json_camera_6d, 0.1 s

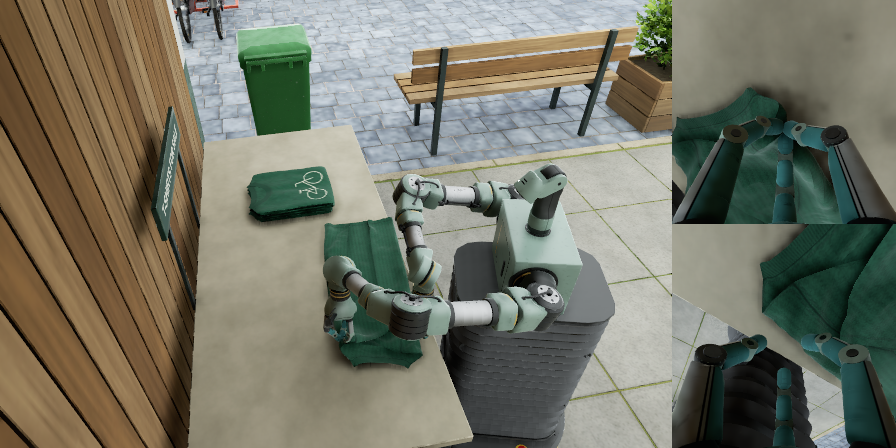R 257 310 1514, 7 75 65, -25 -62 74, 46, tips 0 -31 147, 27 16 147, -26 16 147. L 16 341 1510, 3 90 44, -99 9 -13, 0, tips 0 7 144, 9 -4 144, -7 -2 143. Base. Camera 2117, -4 -76 -65
{"right": {"position": [0.257, 0.310, 1.514], "rotation": [-0.965, 0.217, -0.149, -0.254, -0.620, 0.742], "gripper": 0.046, "thumb": [0.000, -0.031, 0.147], "index": [0.027, 0.016, 0.147], "middle": [-0.026, 0.016, 0.147]}, "left": {"position": [0.016, 0.341, 1.510], "rotation": [0.155, 0.432, -0.889, -0.988, 0.092, -0.128], "gripper": 0.000, "thumb": [0.000, 0.007, 0.144], "index": [0.009, -0.004, 0.144], "middle": [-0.007, -0.002, 0.143]}, "base": [0.000, 0.000, 0.000]}

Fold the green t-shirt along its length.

{"right": {"position": [0.257, 0.311, 1.515], "rotation": [-0.886, 0.360, -0.294, -0.456, -0.554, 0.697], "gripper": 0.046, "thumb": [0.000, -0.031, 0.147], "index": [0.027, 0.016, 0.147], "middle": [-0.026, 0.015, 0.147]}, "left": {"position": [0.016, 0.342, 1.509], "rotation": [0.155, 0.431, -0.889, -0.988, 0.092, -0.127], "gripper": 0.021, "thumb": [0.000, -0.013, 0.130], "index": [-0.019, 0.011, 0.121], "middle": [0.018, 0.010, 0.122]}, "base": [0.000, 0.000, 0.000]}
